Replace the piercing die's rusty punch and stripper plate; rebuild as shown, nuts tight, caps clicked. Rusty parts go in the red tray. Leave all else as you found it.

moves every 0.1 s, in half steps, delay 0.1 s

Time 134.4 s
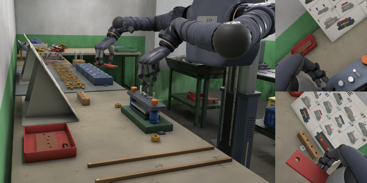C514 R466553607500600500431500427030t518523624i523568625m507567625r490543556l478542551e532503687 L515555509499600501593500537005t515466624i523445625m506446625r490457556l478458551e565513440

L500508500
L500510500
L500510500t500490498i499506498m500504499
L502510499
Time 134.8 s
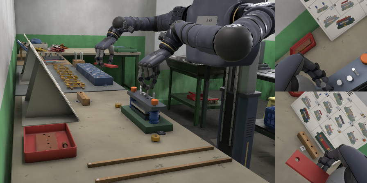C514 R466553607500600500431500427030t518523624i523568625m507567625r490543556l478542551e532503687 L515558509499600501593500537005t515466624i523445625m506446625r490457556l478458551e565514440

L502510499
L502510499
L502510499
L500510500
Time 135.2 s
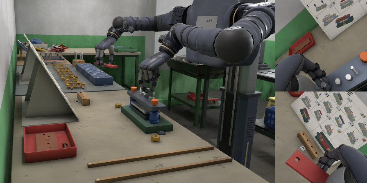C514 R466553607500600500431500427030t518523624i523568625m507567625r490543556l478542551e532503687 L515560509499600501593500537005t514466625i524445625m506445626r490457556l478458551e566515440

L500508500
L502508499
L502510499
Rt500533488i499484495m499486494 L503510501e500498500
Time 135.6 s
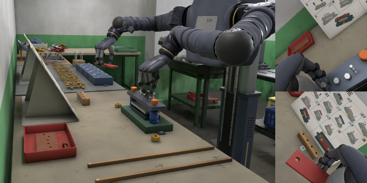C514 R466553607500600500431500427030t518523624i523568625m507567625r490543556l478542551e532503687 L515562509499600501593500537005t514465625i524445625m506445626r490457556l478458551e566517440

L501510502
L500510500
L502510499
L500508500
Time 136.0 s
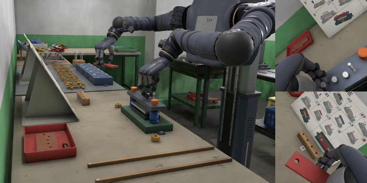C514 R466553607500600500431500427030t516523624i524568625m506568625r490543556l478542551e532503687 L515565509499600501593500537005t514465625i524445625m506445626r490457556l478458551e566517441

L500506500
Rt504533488m499484494
hold
hold
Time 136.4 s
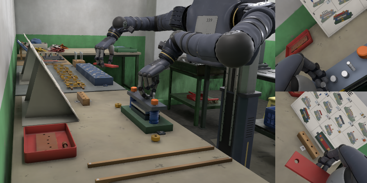C514 R466553607500600500431500427030t515523624i525568625m506568626r490543556l478542551e532503687 L515566509499600501593500537005t514465625i524445625m506445626r490457556l478458551e567518441

L500502500t501493498i499504498m500503498
R502498496 L500504500t500498500i500501500m500501500
R511498478500504500500 Lt500501500i500499500m500499500
R523498455500506500500 Lt500502500i500498500m500498500
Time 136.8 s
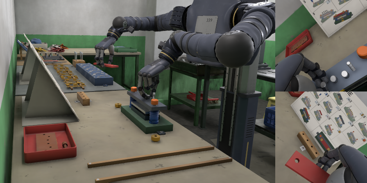C514 R466553607500600500431500427030t516523624i525568625m506568626r490543556l478542551e532503687 L515566509499600501593500537006t514466625i524444625m506445626r490457556l478458551e567518441

R536498432499508498500 L502504499t500504500i500497500m500496500
R544498416499510498500 Lt500505500i500495500m500494500
R548498411499510498500 Lt501511500i500488500m500487500r500501502l500500503
R548498411499512498500 L502500499t501512500i500487500m500487500r500502506l500501504
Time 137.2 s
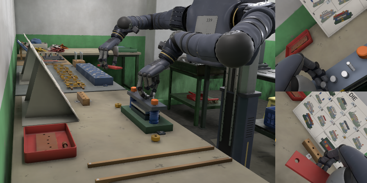C514 R473554593501600499427500432030t516523624i525568625m506568626r490543556l478542551e522500684 L515566509499600501593500537011t514467624i524442625m506441625r490457556l478458551e567518441

R541500416499512498500 L500478500t501511500i500489500m501489500r500501504l501502506
R524500447t505533488 L500458500t501504500i500496500m501496500r500501506l501501503
R507498483 L500468500t500497500i500502500m501502500r500501505l500500502
L502488503t500495500i500504500m500504500r500502503l500500502
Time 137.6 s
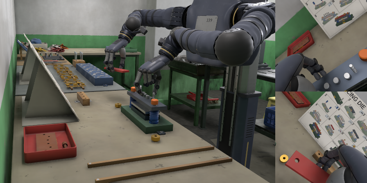C514 R481554576501600499423500437030t517523624i525568625m506568626r490543556l478542551e505496673 L515562508499600501593500537036t515479624i524428625m506428625r490459561l479460557e566516441

Lm500504500r500500502
Li500502500r500500501
R501498497 L501500497t500499500
L501500497l500501501
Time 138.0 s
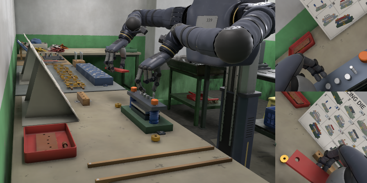C514 R481554576501600498422500437030t518523624i525568625m506567625r490543556l478542551e505496673 L515560509499600501593500537027t515475624i524432625m507432625r490460565l478460558e566515441

R498498487 L501486497
R489496464501502502500 L501460497
R485496435503504501500e428476428 L503454473500502500500l501500500
R489498410503504501500e414468397 L507466437500504500500e565464457
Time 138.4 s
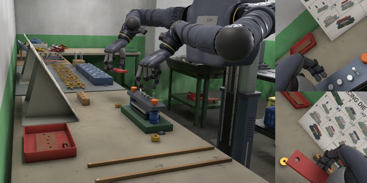C514 R480554572501600499422500437030t518523624i525568625m506567625r490543556l478542551e500495669 L515556508499600501593500537026t515474624i524433625m507433625r490460566l478461559e565513440

R507496398501506502500e416474378 L512484409500506500500e600470448
R533496397501510502500t502533488i497483495m500486495e427482370 L516502397500506500500e622480452
R553498408500512500500e441488366 L516514397500506500500
R564498417499512498500e455494368 L514520398500506500500
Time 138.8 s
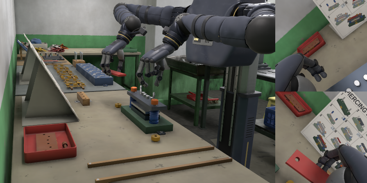C514 R481554551501600500419501442030t518523624i524569625m506568626r490543556l478542551e482489644 L517552491499600501594500533026t515474624i524433625m507433625r490460566l479461559e585507430

R568500422497510499500e470498365 L513534406499504498500
R569500421497510499500e482500364 L511554417497504499500
R571500420499510498500e493502364 L508570434498504501500
R571500420499508498500e509506362 L507578454
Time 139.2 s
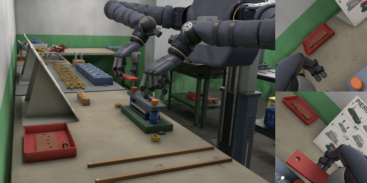C514 R496554533501600499414501449030t518523624i524569625m506568626r490543556l478542551e474489613 L520560470500600500596500529026t515474624i524433625m507433625r490460566l479461559e607506427

R568500426499508498500e517508377 L505574475
R559500435499508498500e522510395 L503558491
R545506452499506498500e523510421 L502538499
R526516475t501533488i498483494
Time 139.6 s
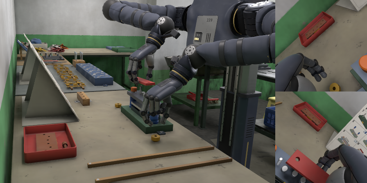C514 R510554516502600498411501455030t518523624i524569625m506568626r490543556l478542551e477490586 L521576463500600500596500528026t515474624i524433625m507433625r490460566l479461559e612510427

R509516489 L499502503
hold
R501500502
hold
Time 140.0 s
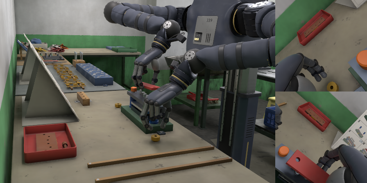C514 R514558512503600498410502456030t517523624i523569625m506568626r490543556l478542551e479493580 L520578463500600500596500529026t515474624i524433625m507433625r490460566l479461559e611511427

R502498499
hold
hold
L498498501
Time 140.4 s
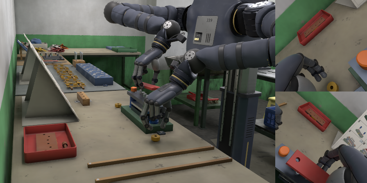C514 R514558512503600498410502456030t517523624i523569625m506568626r490543556l478542551e479493580 L521578463500600500596500529026t515474624i524433625m507433625r490460566l479461559e611511427

L498498504
hold
L500500500
hold
R499498503501502502500
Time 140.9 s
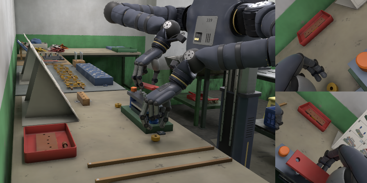C514 R514558512503600498410502455030t517523624i523569625m506568626r490543556l478542551e479493580 L520578463500600500596500529026t515474624i524433625m507433625r490460566l479461559e611512428

R501502502502502503500
R502506499502502503500
R500508500502504503500
R500510500
